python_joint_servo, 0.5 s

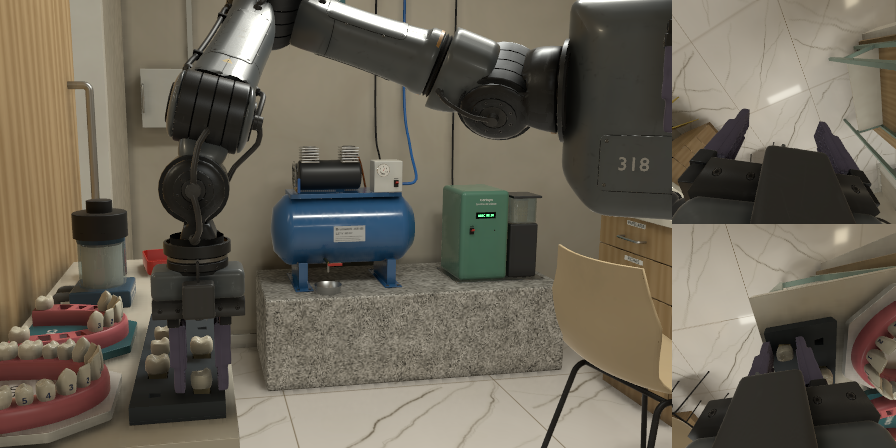R joints -38 118 14 106 -58 14 88, 415 -483 39, 0 0 -100, 57 -82 0, 34. L joints 158 13 -114 118 -48 55 -158, 321 12 320, 0 0 -100, 0 -100 0, 94. Torso joints 546. Base. Camera 1015 -56 333, -90 -40 -17, -41 91 0
right.servo_j([-0.661, 2.058, 0.246, 1.848, -1.013, 0.241, 1.530])
right.gripper.move(0.034)
left.servo_j([2.757, 0.228, -1.991, 2.051, -0.841, 0.959, -2.766])
left.gripper.move(0.094)
torso.move(0.546)
base.move(0.000, 0.000, 0.000)

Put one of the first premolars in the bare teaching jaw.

right.servo_j([-0.662, 2.058, 0.246, 1.847, -1.012, 0.241, 1.530])
right.gripper.move(0.011)
